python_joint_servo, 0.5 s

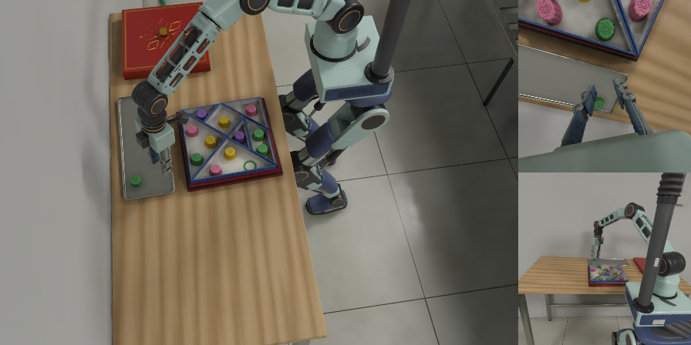R joints -20 51 16 67 -14 58 3, 601 316 82, 8 6 -99, -55 83 0, 41. Torso joints 311. Base. Camera 420 1099 1378, -6 -48 -88, -99 15 -1
arm.servo_j([-0.345, 0.889, 0.283, 1.177, -0.246, 1.004, 0.053])
arm.gripper.move(0.041)
torso.move(0.311)
base.move(0.000, 0.000, 0.000)

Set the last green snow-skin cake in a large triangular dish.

arm.servo_j([-0.363, 1.148, 0.276, 0.690, -0.248, 1.186, -0.046])
